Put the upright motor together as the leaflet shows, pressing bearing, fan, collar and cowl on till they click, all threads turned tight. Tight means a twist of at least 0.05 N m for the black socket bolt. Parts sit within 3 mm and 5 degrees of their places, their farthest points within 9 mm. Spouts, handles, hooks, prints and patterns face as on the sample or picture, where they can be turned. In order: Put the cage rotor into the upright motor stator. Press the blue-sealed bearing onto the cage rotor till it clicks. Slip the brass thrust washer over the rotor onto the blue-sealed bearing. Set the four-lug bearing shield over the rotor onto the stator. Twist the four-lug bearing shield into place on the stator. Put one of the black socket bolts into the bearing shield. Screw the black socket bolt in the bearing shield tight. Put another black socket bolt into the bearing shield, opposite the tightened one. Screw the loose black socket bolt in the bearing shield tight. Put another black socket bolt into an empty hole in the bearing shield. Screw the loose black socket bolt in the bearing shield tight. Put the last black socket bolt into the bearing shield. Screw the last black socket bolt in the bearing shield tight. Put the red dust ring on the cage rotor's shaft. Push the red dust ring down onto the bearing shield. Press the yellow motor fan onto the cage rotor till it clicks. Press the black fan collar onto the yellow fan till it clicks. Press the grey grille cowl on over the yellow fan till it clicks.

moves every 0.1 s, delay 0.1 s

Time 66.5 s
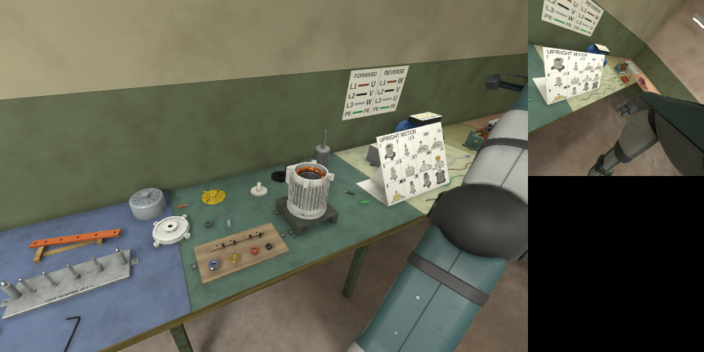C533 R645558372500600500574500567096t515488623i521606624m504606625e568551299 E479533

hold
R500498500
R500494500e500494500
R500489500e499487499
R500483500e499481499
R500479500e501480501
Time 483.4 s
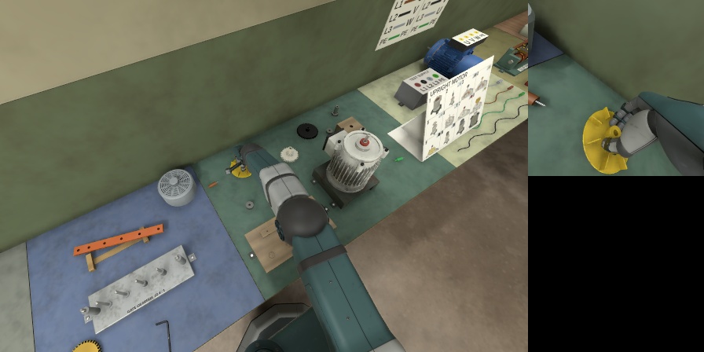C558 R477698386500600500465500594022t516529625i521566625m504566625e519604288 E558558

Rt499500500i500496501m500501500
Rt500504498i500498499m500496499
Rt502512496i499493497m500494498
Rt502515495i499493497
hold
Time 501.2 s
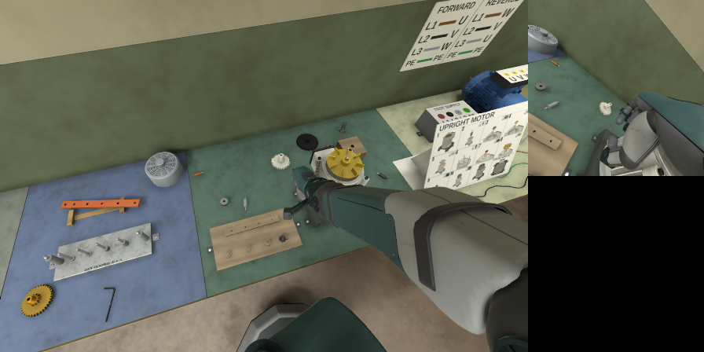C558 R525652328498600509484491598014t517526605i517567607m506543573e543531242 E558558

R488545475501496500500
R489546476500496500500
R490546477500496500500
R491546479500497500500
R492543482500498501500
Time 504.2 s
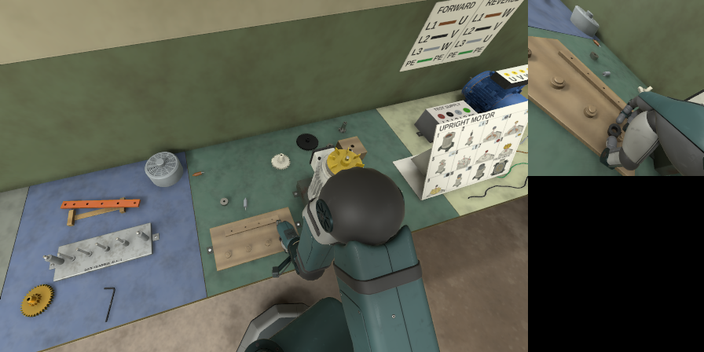C558 R517700310497599510474489596014t517527607i517567608m506544574e530563278 E558558

Ri501495500
Rt500501500i501495500
Ri500499500
Rt500501499i500498499
Rt500505497i501495497m500500497
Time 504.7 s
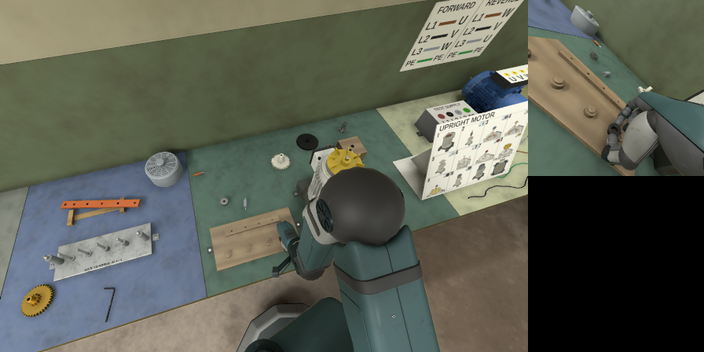C558 R517700310497599510474489596009t518529607i518563608m506544574e530563278 E558558

Rt501508496i502492496
Rm500500497
Rt501509496i502490496m500500497
Rm500500497
Ri501489495m500500497
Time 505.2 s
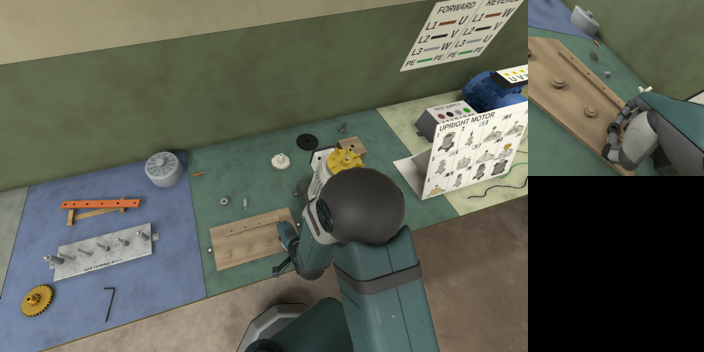C558 R517700310497599510474489596007t518530606i519562608m506544570e530563278 E558558

R500500499t500505498i500493497m500500497
R499499498498500500500t500504498i500494497m500500497
R498498497495499499500m500500497
R498500497494499498500m500500497
R499502497493499498500
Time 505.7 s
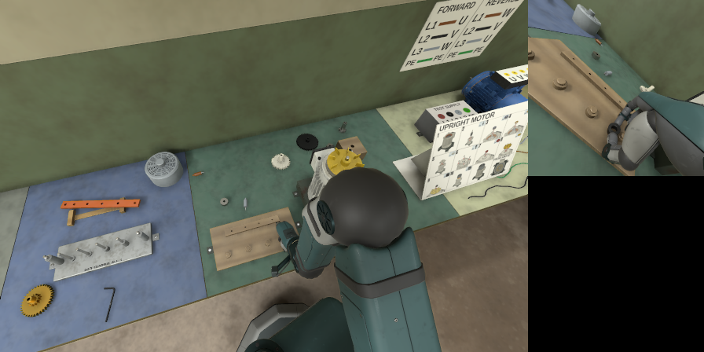C558 R517700309498600506473494596007t518530607i518562608m506544565e530561277 E558558

R499504498495500499500
R500505499i501494498m500501499
R500505499499500500500t500505498i501493497
Rt501506498i501492497
Rt501507497i502491496
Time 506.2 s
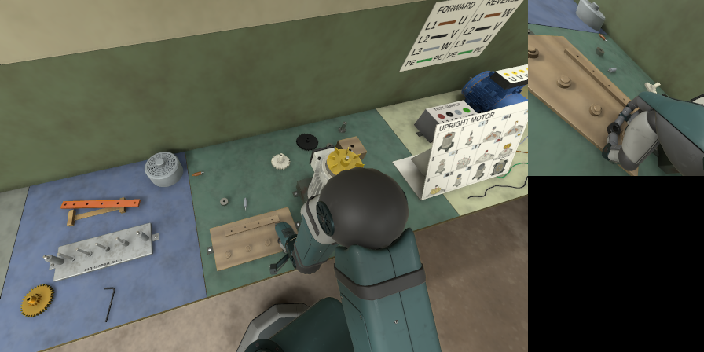C558 R516702308500600500473500596008t518531606i518562608m506545563e529561276 E558558

Rt501508496i502490496
R501501500t501510496i502489495
R501497500
R501493500
R501487501t501510495
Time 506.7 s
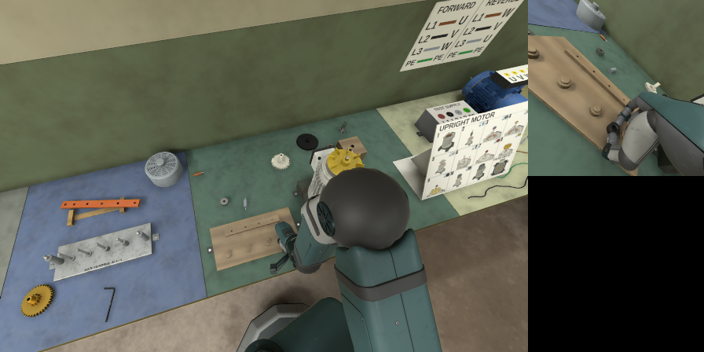C558 R516701308500600500473500596008t518530607i518562608m506545563e530560276 E558558

R501482501
R503475503500501500500
R505468506
R507460509500502500500
R509455512500503500500
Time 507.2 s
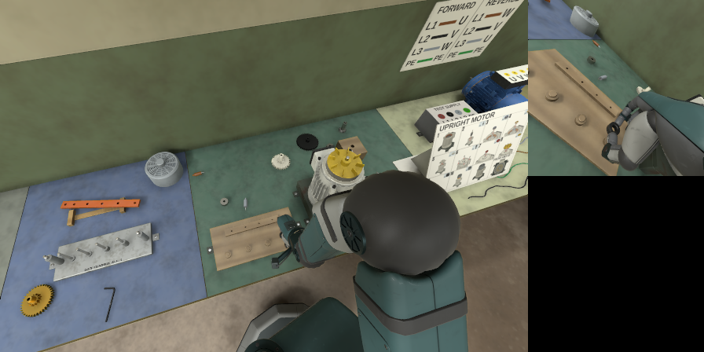C558 R518688310500600500474500597008t518531607i518562608m506545563e533550268 E558558

R512451514500504500500
R514450516500504500500
R515449517500504500500
R515450518499505500500
R516450519499505500500
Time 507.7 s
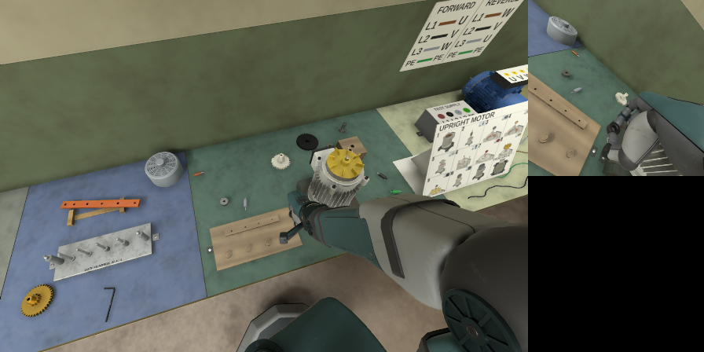C558 R524661318500600500481500598008t518531607i518562608m506545563e541534248 E558558

R517450520500505500500
R519451520500505500500
R521453520500505500500
R524456522500505499500
R529460525500506500500
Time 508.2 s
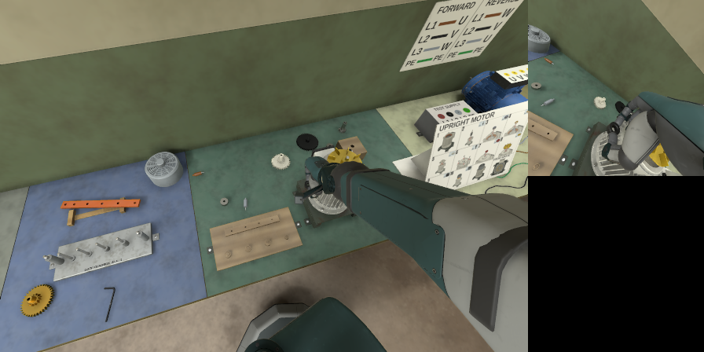C558 R534635329500600500491500600008t518531607i518562608m506545563e546528233 E558558

R535469527500508500500
R541480528500509500500
R542493526500509500500
R540503523501508500500
R533511518501506499500
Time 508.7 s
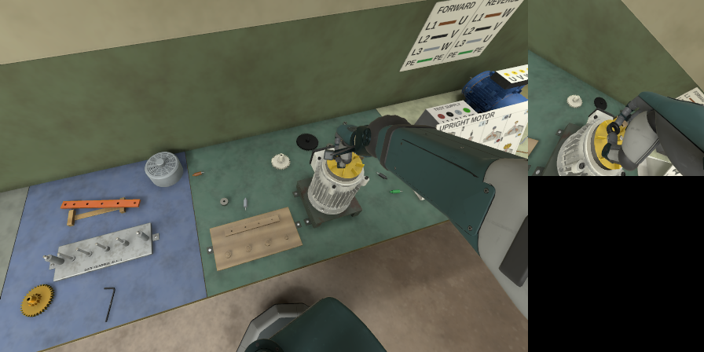C558 R552624343499600499506501600008t518531607i518562608m506545563e550528236 E558558

R525515513500504499500
R515515508500503500500
R508512504
hold
R502502499
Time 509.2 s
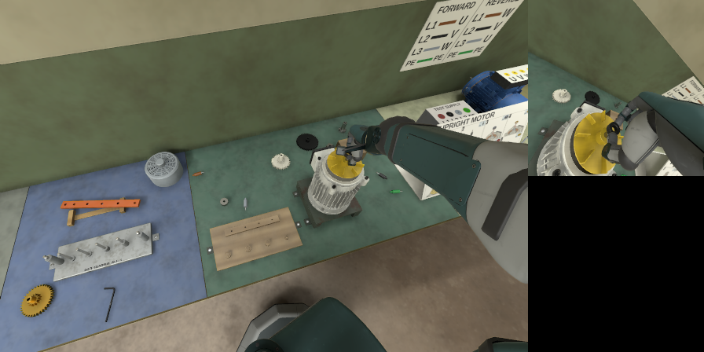C558 R561631348500600500512500599008t518531607i518562608m506545563e553532244 E558558

hold
hold
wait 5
R500501499
R500502498
R500503499
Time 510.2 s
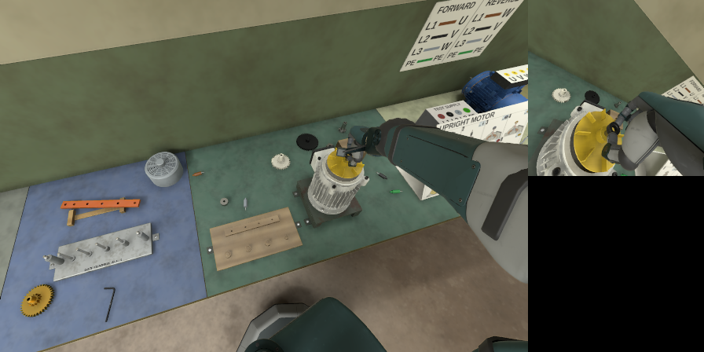C558 R562631348500600500512500599008t518531607i518562608m506545563e553532244 E558558

R501504500
R501504501
R501504501500500500500
R501504500
R501504499
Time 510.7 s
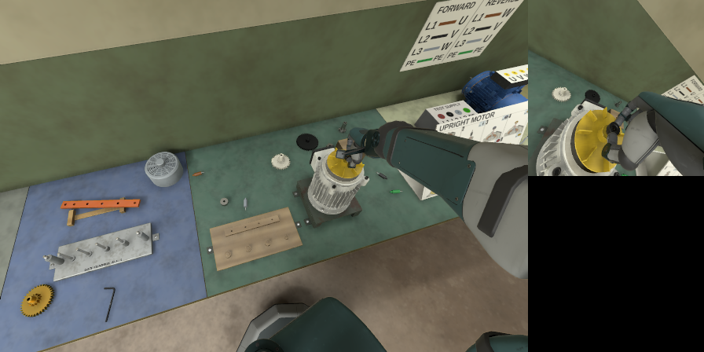C558 R562633348500600500512500599008t518531607i518562608m506545563e553532245 E558558

hold
R500501500
hold
hold
R500502500t500512494i503487493
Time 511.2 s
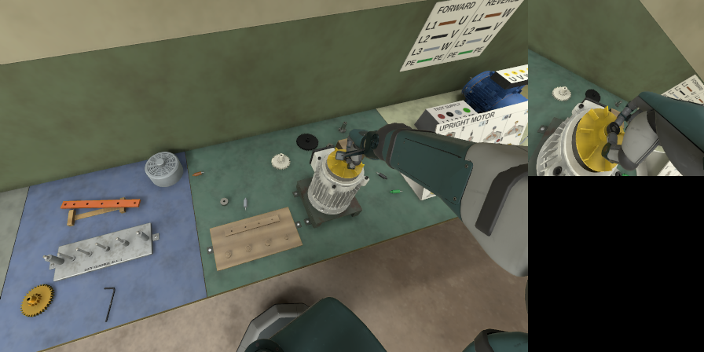C558 R562634348500600500512500599008t519531607i518562608m506545563e553533246 E558558

R500505500t501519489i504480488m500500501
R500507500t502522487i505478485
R500508500t503523487i504477485
R501510500m500500499
R501512500
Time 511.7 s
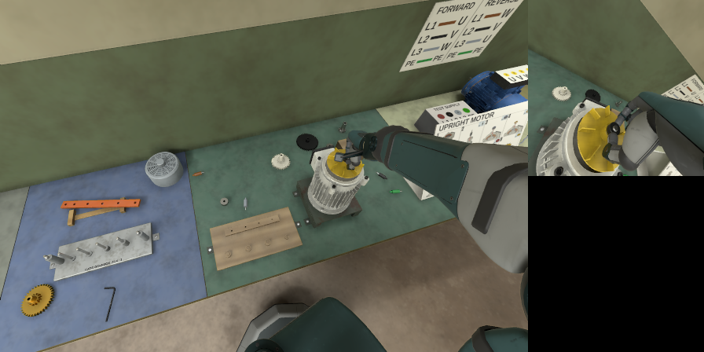C558 R562636348500600501512499599007t517531607i518562608m506545563e554533247 E558558

R501512500
R501512500
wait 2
R501508500
R501503500
R501499500
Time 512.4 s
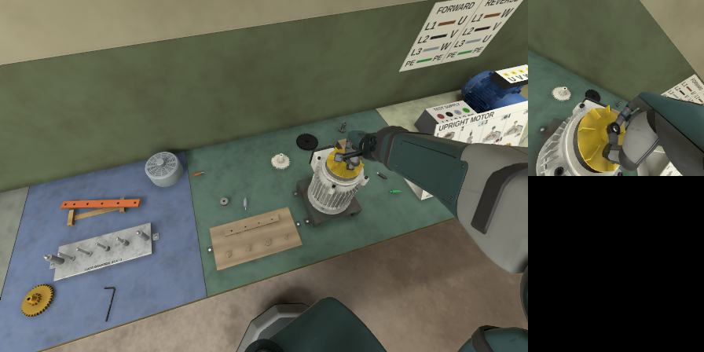C558 R562636348500600501512499599007t517531606i518562607m506545562e553533247 E558558

R501496500
Rt503524485
R501496499
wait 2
R500499499
hold
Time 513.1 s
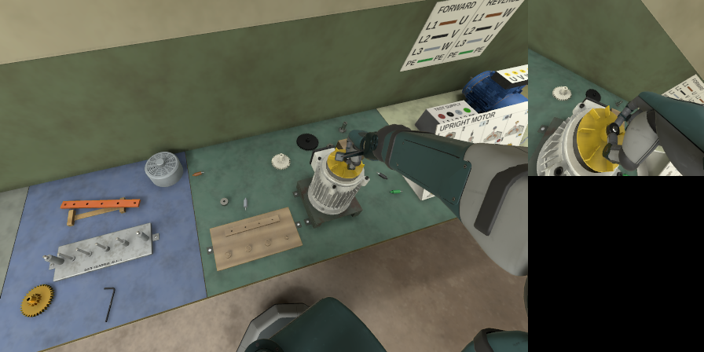C558 R562635348500600500512500599007t517531608i518561609m506545562e553533246 E558558

hold
hold
R500500500
hold
hold
hold
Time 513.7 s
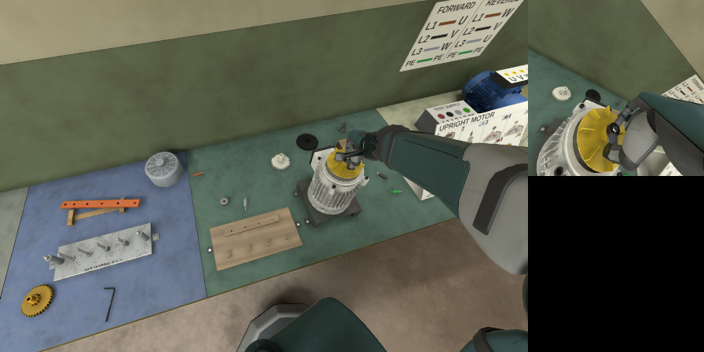C558 R562635348500600500512500599007t517531607i518561609m506545562e553533246 E558558

Rt502518491i503483490
Rt501505498i501494498
Rt500499500i499501500
Rt499496500i497503500
R500500499t500494500i499507500m500500501
Rt500492499i499508499m500499505
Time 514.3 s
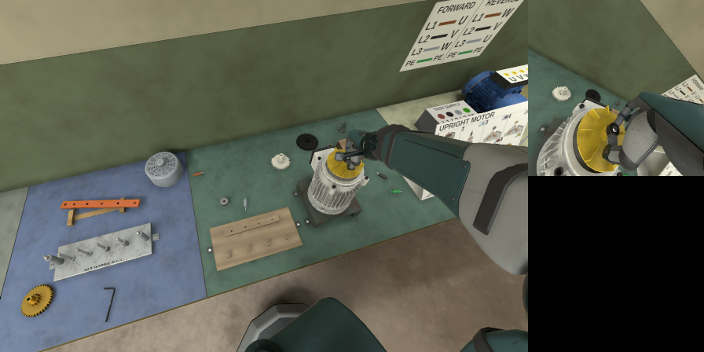C558 R562635348500600500512500599010t517529608i518563609m506545562e553533246 E558558

Rt500496499i499505499m500498507
Rt500500499m500498507
Rm500500506
Rm500501505
hold
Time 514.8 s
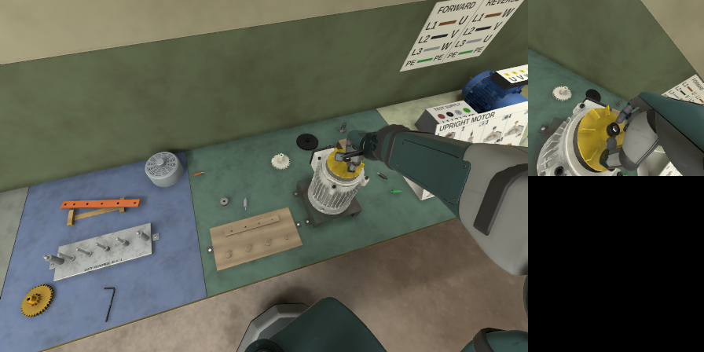C558 R562635348500600500512500599017t517524607i517570608m506542571e553533246 E558558

hold
R501487500
R501474500
R500465499
R500463500
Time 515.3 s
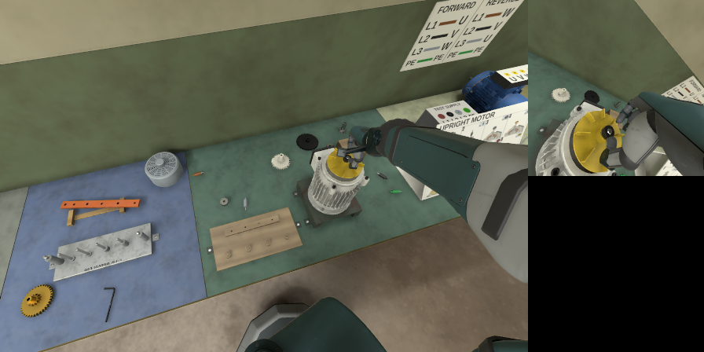C558 R562630348500600500512500599018t517524606i517570608m506544574e553532243 E558558

R500468500
R500476500
R500487500
hold
hold
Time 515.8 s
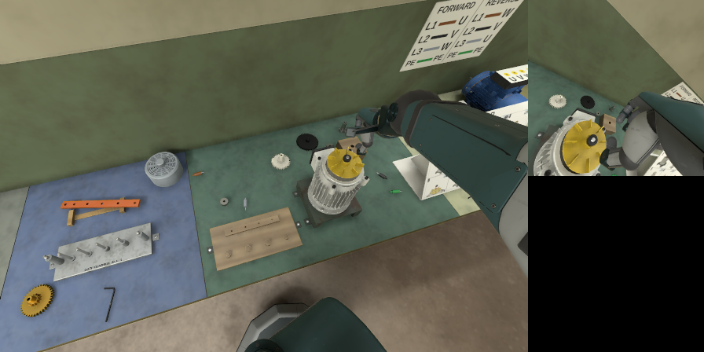C558 R562615348500600500512500599018t517524606i517570608m506544574e552529238 E558558

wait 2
B500500501
B500500506
B500500516
B500500529
B500500540
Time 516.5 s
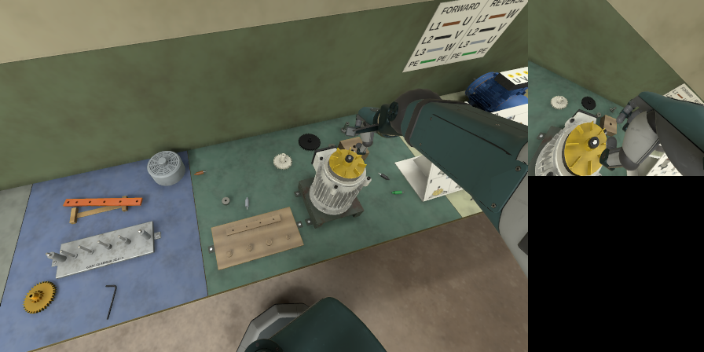C558 R562615348500600500512500599018t517524606i517570608m506544574e552529238 E558558

R499500500 B500500550
B500500559
R499499500 B500500566
B500500572
B500500576
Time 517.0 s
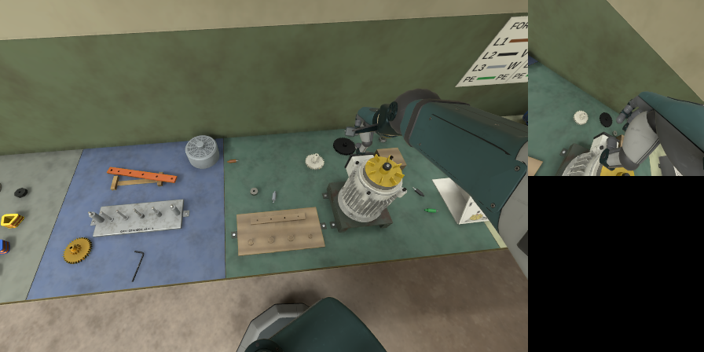C558 R561615348500600500512500599018t517524606i517570608m506544574e552529238 E558558

B500500579
B500500580
B500500579
B500500576
B500500571
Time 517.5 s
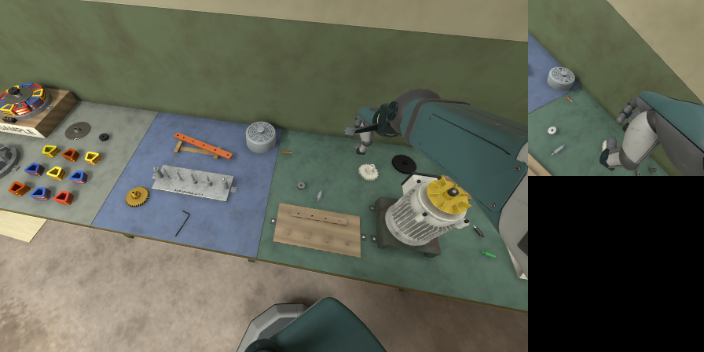C558 R562615348500600500512500599018t517524606i517570608m506544574e552529238 E558558

B500500564
B500500556
B500500547
B500500536
R501500499 B500500525
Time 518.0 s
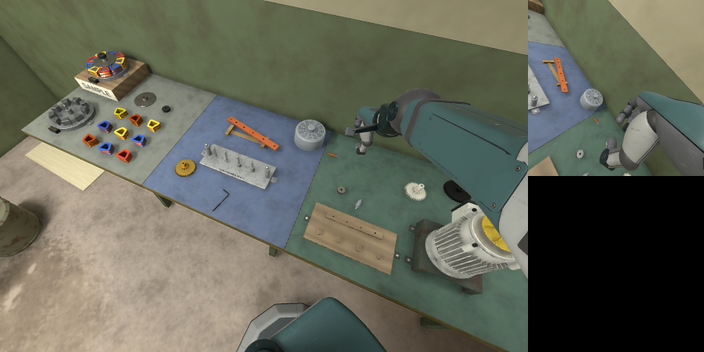C558 R562615348500600500512500599018t517524606i517570608m506544574e552529238 E558558

B500500513
R501500500 B501500508
B504500513
B509500527
B513500542
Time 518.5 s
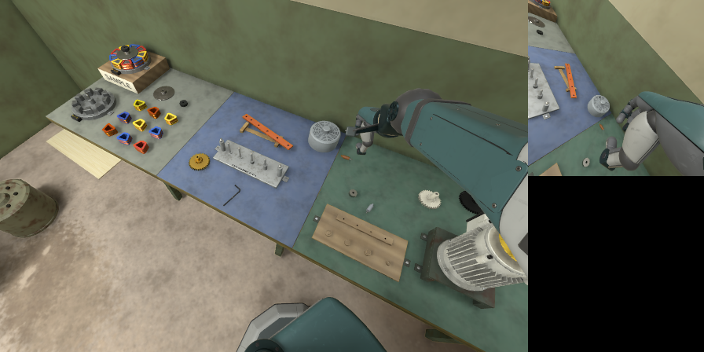C558 R562615348500600500512500599018t517524606i517570608m506544574e552529238 E558558

R499500500 B516501555
R499500500 B519501564
R499500500 B522501570
B523501574
B523502575
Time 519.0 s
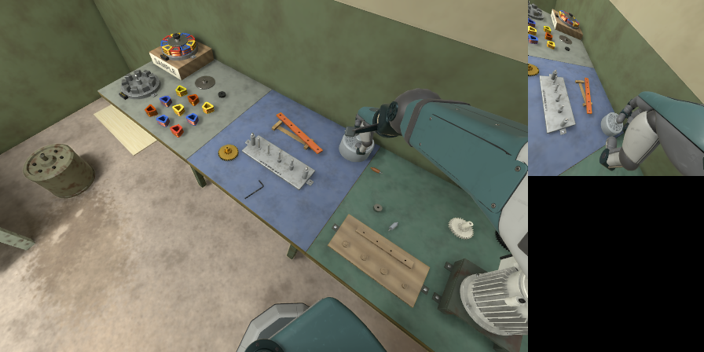C558 R562615348500600500512500599018t517524606i517570608m506544574e552529238 E558558

B522502573
B520501566
B517501556
B514501546
B510501534
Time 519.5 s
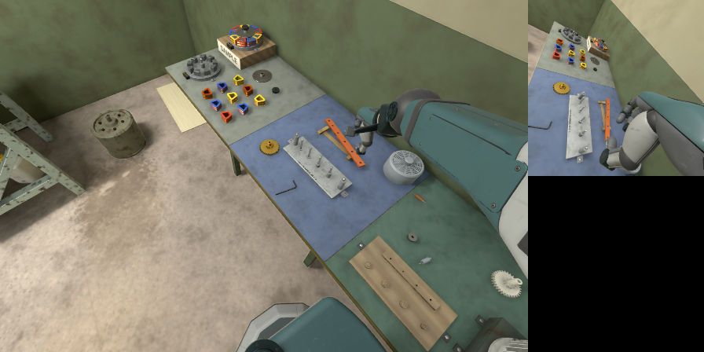C558 R562615348500600500512500599018t517524606i517570608m506544574e552529238 E558558

B506500518
R501500499
hold
hold
R500499500
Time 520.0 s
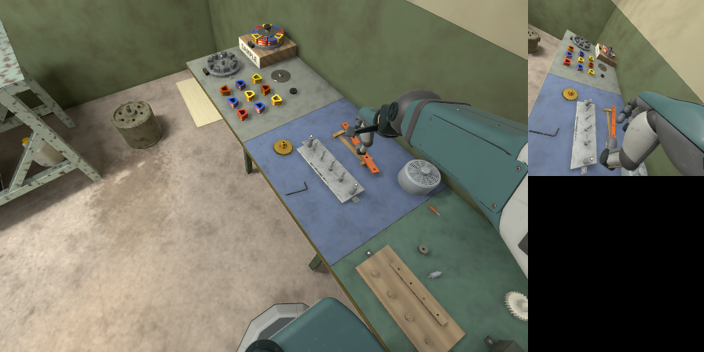C558 R562616348500600500512500599018t517524606i517570608m506544574e552529238 E558558

hold
hold
hold
E499500
E487498
E463493
